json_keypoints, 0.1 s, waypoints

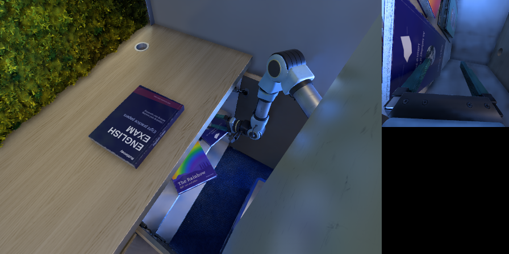R 722 -300 76, 96 4 -28, 28 1 96, 78. Camera 415 301 1028, 33 -45 -83, -85 -53 -5
{"arm": {"points": [607.1, -305.4, 109.7, 708.2, -300.4, 28.6, 736.0, -299.7, 123.1]}}

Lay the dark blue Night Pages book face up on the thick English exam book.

{"arm": {"points": [590.6, -307.1, 121.6, 689.9, -301.6, 37.9, 719.9, -300.6, 133.3]}}
